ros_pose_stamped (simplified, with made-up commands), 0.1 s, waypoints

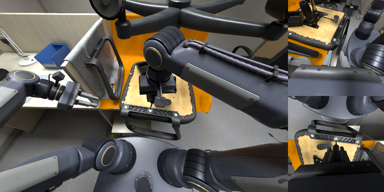R 270 8 241, 10 4 -99, -22 98 1, 27. L 244 276 190, 20 -74 -65, -97 -26 0, 26. Base. Head 9 54. Camera 42 12 572, 57 9 -81, 15 -99 0
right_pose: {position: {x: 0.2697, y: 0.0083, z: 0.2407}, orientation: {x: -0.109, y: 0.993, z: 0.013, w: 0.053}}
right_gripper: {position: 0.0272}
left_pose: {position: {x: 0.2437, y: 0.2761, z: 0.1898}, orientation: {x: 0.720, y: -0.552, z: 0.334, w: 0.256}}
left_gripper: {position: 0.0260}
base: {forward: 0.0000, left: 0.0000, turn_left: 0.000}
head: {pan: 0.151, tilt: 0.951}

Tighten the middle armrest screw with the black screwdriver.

right_pose: {position: {x: 0.2703, y: 0.0088, z: 0.2382}, orientation: {x: -0.109, y: 0.993, z: 0.013, w: 0.053}}
right_gripper: {position: 0.0000}
left_pose: {position: {x: 0.2435, y: 0.2766, z: 0.1903}, orientation: {x: 0.720, y: -0.552, z: 0.334, w: 0.256}}
base: {forward: 0.0002, left: 0.0000, turn_left: 0.000}
head: {pan: 0.149, tilt: 0.951}
